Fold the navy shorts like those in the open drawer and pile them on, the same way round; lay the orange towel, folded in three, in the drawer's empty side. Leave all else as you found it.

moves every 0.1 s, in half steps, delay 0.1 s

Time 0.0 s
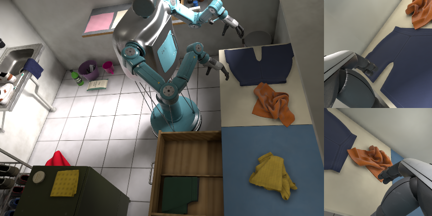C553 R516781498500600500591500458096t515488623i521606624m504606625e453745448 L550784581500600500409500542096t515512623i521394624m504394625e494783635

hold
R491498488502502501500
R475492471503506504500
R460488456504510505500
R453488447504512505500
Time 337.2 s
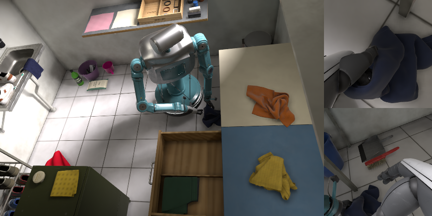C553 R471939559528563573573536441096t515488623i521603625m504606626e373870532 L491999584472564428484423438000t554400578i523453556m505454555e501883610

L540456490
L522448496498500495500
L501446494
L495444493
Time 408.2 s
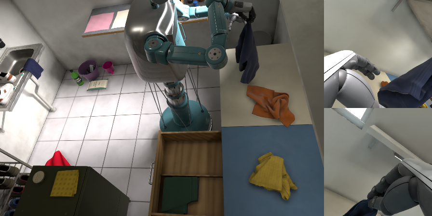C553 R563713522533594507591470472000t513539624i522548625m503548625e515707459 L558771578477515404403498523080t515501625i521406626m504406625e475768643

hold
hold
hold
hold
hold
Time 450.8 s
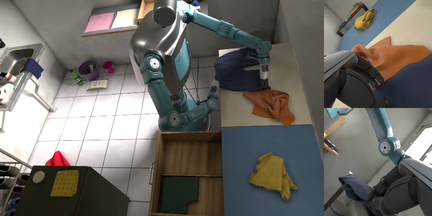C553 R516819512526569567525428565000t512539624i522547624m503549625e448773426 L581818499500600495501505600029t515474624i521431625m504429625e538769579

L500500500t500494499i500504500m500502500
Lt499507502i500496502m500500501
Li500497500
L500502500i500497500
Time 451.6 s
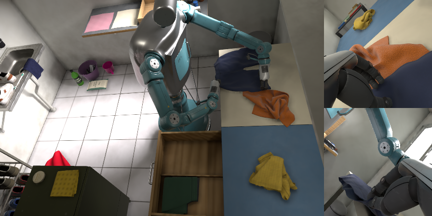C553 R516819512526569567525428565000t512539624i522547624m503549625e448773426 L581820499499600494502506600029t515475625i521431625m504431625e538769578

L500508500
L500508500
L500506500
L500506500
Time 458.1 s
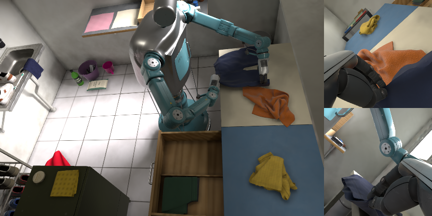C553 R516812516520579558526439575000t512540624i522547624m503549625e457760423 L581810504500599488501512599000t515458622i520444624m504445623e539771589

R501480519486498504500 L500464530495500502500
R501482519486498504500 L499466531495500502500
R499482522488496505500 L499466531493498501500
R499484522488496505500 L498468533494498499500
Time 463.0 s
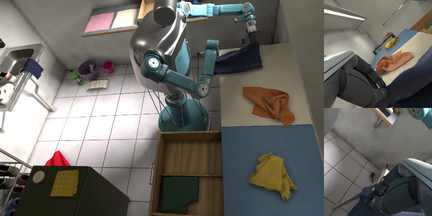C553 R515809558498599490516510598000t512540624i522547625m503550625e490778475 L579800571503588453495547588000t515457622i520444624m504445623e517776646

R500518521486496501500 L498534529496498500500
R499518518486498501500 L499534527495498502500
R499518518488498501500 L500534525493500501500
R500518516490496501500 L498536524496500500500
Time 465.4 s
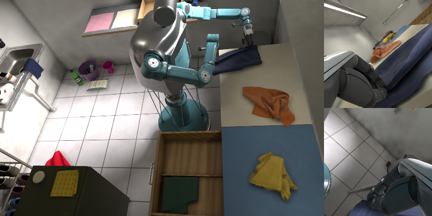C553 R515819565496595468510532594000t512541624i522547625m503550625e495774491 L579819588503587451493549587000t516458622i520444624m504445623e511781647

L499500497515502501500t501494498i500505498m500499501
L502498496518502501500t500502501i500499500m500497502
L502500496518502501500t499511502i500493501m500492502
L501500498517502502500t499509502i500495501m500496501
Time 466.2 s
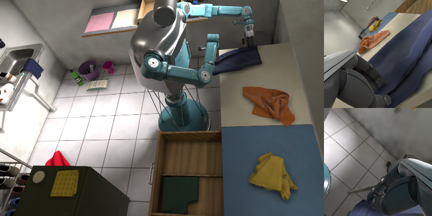C553 R515819565496595468510532594000t512541624i522547625m503550625e495774491 L579820588501597474495526596020t515471624i521436625m504436625e515776649

L500500496513502500500t500507500i500493500m500493500
L500502496513502500500t500502500i500498500m500498500
L500502496513502500500t500507500i500494500m500493500
L499502497511502501500t500502500i500499500m500499500
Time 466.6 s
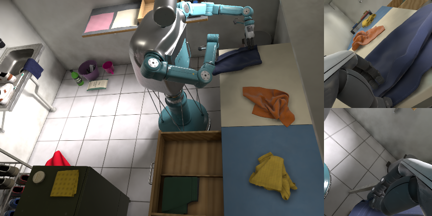C553 R515819565496595468510532594000t512541624i522547625m503550625e495774491 L579820587501599484497516599030t515476624i521430625m504430625e517773649

L501500498509502500500t500507500i500493500m500493500
L500500500509500500500t500506500i500494500m500494500
L500502504509500500500
L499502511506500501500
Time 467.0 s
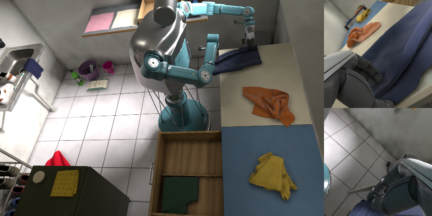C553 R515819565496595468510532594000t512541624i522547625m503550625e495774491 L579820588500600490497510600044t515482624i521424626m504423625e518772648

L500502521504500500500
L501502528504500500500
L502502533504500500500
L502500535
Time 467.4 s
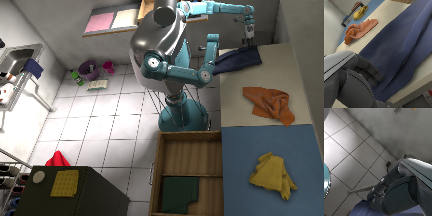C553 R515819565496595468510532594000t512541624i522547625m503550625e495774491 L579820593500600494497506600045t515483624i521423626m504423625e518771650

L501500532
L501500532
L502500533
L502498533
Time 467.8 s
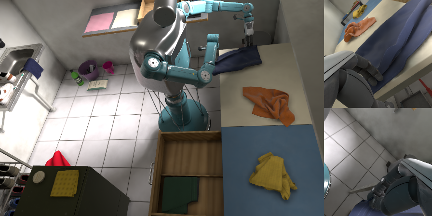C553 R515819565496595468510532594000t512541624i522547625m503550625e495774491 L579820599500600494497506600045t515483624i521423626m504423625e517769652

L503498529
L498498524
L494488519498500499500
L488476518494498499500
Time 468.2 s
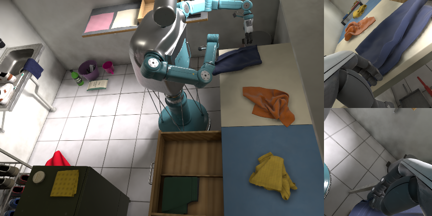C553 R515819565496595468510532594000t512541624i522547625m503550625e495774491 L579820605500600494497506600045t515483624i521423626m504423625e516768654

L480462516488496501500
L474452515486496501500
L470448513484494500500
L467450511485494499500
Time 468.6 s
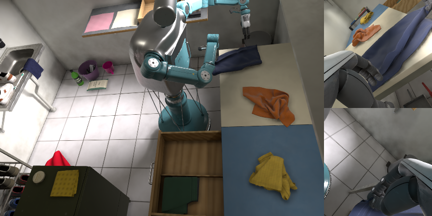C553 R515819565496595468510532594000t512541624i522547625m503550625e495774491 L575811608501599485495515599045t515483624i521423626m504423625e511763660

L462458507485494499500e462452536
L462464500487494500500
L460468494488496501500
L455470494488496501500
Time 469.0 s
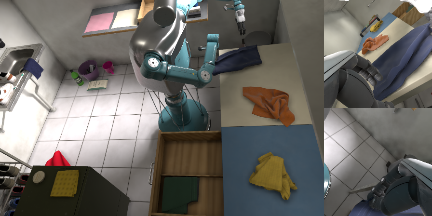C553 R515819565496595468510532594000t512541624i522547625m503550625e495774491 L567802609503597475490525596045t515483624i521423626m504423625e502754668

L450472491491494500500
L448472488491492500500
L446474482491492500500
L447478480491494500500
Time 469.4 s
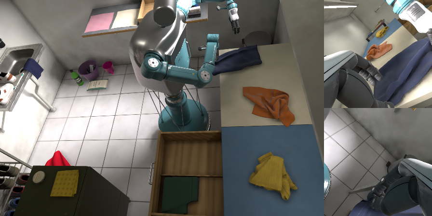C553 R515819565496595468510532594000t512541624i522547625m503550625e494774491 L555795606505595468485532593045t515483624i521423626m504423625e486762670

L465486488494496499500
L487496495
hold
hold
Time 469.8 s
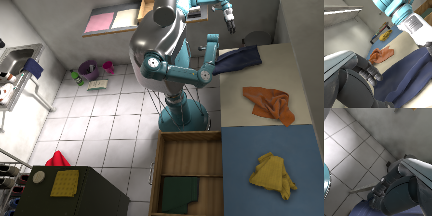C553 R515819565496595468510532594000t512541624i522547625m503550625e495774491 L550793604507594466483535592045t515483624i521423626m504423625e481765669

R499502502503500499500t508538478i495474484
R501502503505502498500t507531485i497481489m502489494
R501502503507502499500t504510496i499499498m501501498
R501502503507500499500t503500500i499505500m501504499
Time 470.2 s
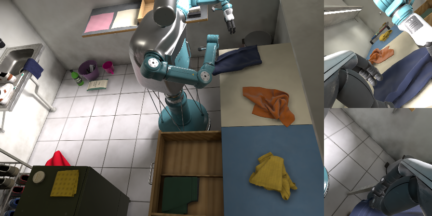C553 R515819566496596471511529595000t512541623i522549625m503551625e494775490 L550793604506594466484535592045t515483624i521423626m504423625e481765669

R501502503507500499500t503492501i500512501m501509500
R501502503507500499500t504495501i499507500m501504500
R501502503507500499500t504490501i499510499m501508500
R502502501507500499500t501497500i500503500m500502500
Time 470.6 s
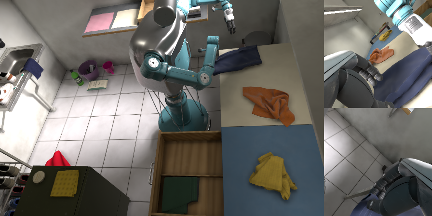C553 R515820567497597476511524596010t516535624i521560625m504559625e493776488 L551793604506594466484535592045t515483624i521423626m504423625e481765669

R503500499507500499500t500493500i500506500m500506500
R503500499507500499500t499498500i500502500m500503500
R502502501507500499500t499492500i500507500m500508500
R502502501507500499500t499498500i500502500m500502500e503498486
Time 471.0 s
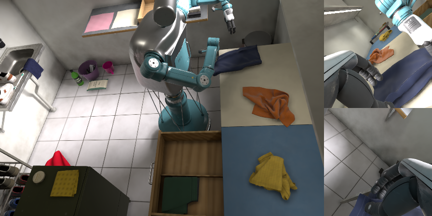C553 R516820567498598481511519598021t515529624i521565625m504565625e492778486 L551793604506594466484535592045t515483624i521423626m504423625e481765669

R502500501508500498500t500493500i500506500m500506500e503496486 Le503492504
R504500500508500498500t500498500i500502500m500502500
R504500500510500499500t500493500i500507500m500507500
R506500501509500500500t500498500i500502500m500502500
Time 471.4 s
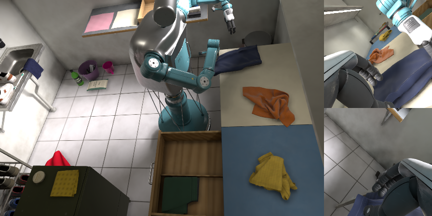C553 R517820567499599488512512599032t515524624i521570625m504570625e492778483 L550793604506594466484535592045t515483624i521423626m504423625e482763670

R510500503510500499500t500495500i500504500m500505500
R515500506513502498500t500498500m500502500e501498489
R522500510514504499500t500497500i500503500m500503500e507488488
R527500513514506499500m500501500e509484491
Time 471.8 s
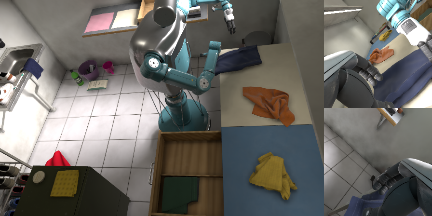C553 R520820569500600496513504599039t515520624i521574625m504575625e492777481 L550793604506594466484535592045t515483624i521423626m504423625e482764670

R529502513514506499500e504492497
R526500514513506498500e500502504
R522500519510504499500
R520500522510504499500
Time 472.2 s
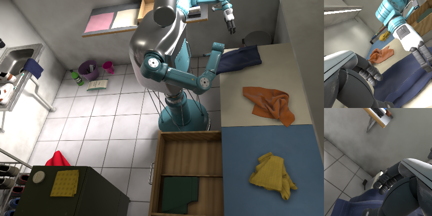C553 R525820572501600504517496599041t515519624i521575625m504575625e492776481 L551794604506594466484535592045t515483624i521423626m504423625e481763670

R518500526508504498500
R516502525506504497500
R515502526505504498500
R515500526507504499500e507492517
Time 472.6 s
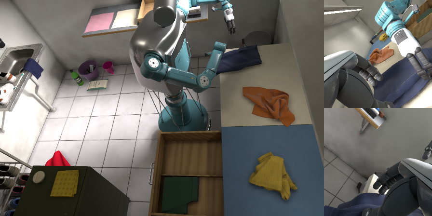C553 R529820578502599510520490598042t515518624i521575625m504575625e492778486 L550793604506594466484535592045t515483624i521423626m504423625e482763670

R513500523507504499500e510486510
R509498516505502498500e508488507
R507492513506500497500e503494504
R506482510508500498500
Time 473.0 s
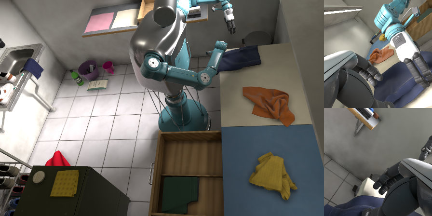C553 R531820582503599515521485597042t515518624i521575625m504575625e494775488 L550793604506594466484535592045t515483624i521423626m504423625e482763670

R505470507507500499500
R503462504505500498500
R502458492505502498500e512480477
R502456479505504498500e516472461
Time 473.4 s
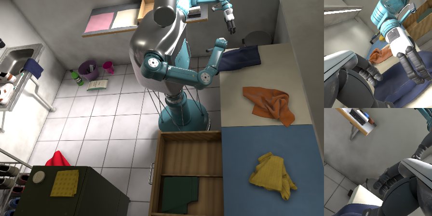C553 R532813583504598519521480596042t515518624i521575625m504575625e494774487 L551794604506594466484535592045t515483624i521423626m504423625e481763670

R500450462504506500500e510476448
R498446449504510500500e491506450
R497446439504512500500e468540458
R496450432503512499500e458556468
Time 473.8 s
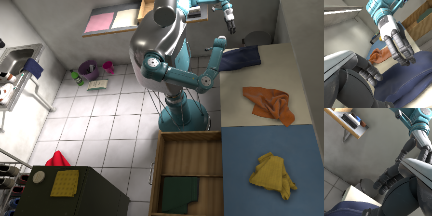C553 R532802575506597522526477594042t515518624i521575625m504575625e495771478 L551793604506594466484535592045t515483624i521423626m504423625e482764670

R496458427501512498500e458550473
R495466429500512500500e461540475
R493474433500512500500e465532476
R491480436499510502500e468528478
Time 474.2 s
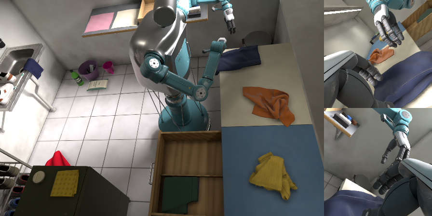C553 R531793558510597523536475590042t515518624i521575625m504575625e485783470 L550793604506594466484535592045t515483624i521423626m504423625e481764669

R489484437499508502500e468526478
R484484437497508501500e468524480
R478486436497510501500e466524479
R476486435497510501500e464522478
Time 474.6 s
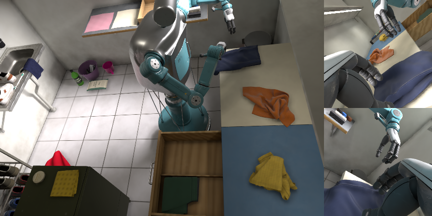C553 R527789544511597522542476588042t515518624i521575625m504575625e478788465 L550793604506594466484535592045t515483624i521423626m504423625e482764669

R474488434497508501500e464520478
R471490432497508501500e462518477
R468492433496508503500e461516475
R466492432496508503500e461512472
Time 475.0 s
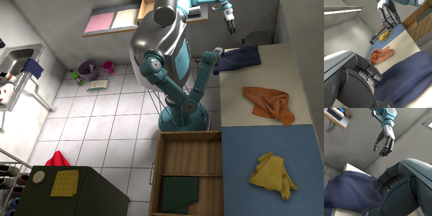C553 R521787529512597520548477585042t515518624i521575625m504575625e469792460 L550793604506594466484535592045t515483624i521423626m504423625e481764670

R464494428495508504500e458510468
R464498433495508504500e459506466
R477500458e475502479
hold
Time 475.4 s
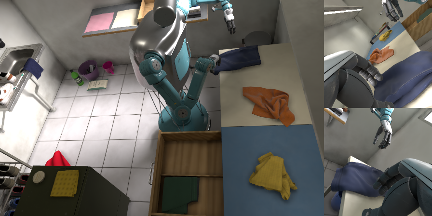C553 R514786516511598517552480583042t515518624i521575625m504575625e461794454 L550793604506594466484535592045t515483624i521423626m504423625e481764669

hold
hold
R500500500 B499499501
B495494507
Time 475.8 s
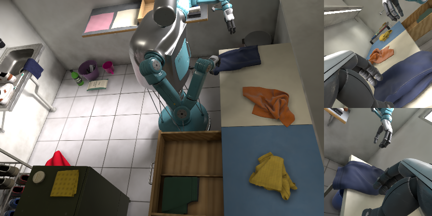C553 R514786516511598517552480583042t515518624i521575625m504575625e461794454 L550794604506594466483535592045t515483624i521423626m504423625e481764669

B488483518
B481471530
B474461540
B470454546
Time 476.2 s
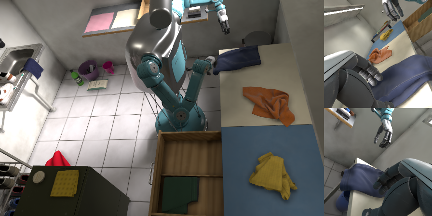C553 R506786515509598517545480587042t515518624i521575625m504575625e458794448 L534794605509594466476535590045t515483624i521423626m504423625e460764665

B468451549
B469453549
B472458544
B477465536
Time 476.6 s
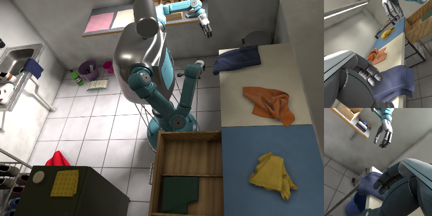C553 R492786511507598519533480592042t515518624i521575625m504575625e454794440 L508793604514594468464535587045t515483624i521423626m504423625e431764655

B484476526
B492488513
hold
hold
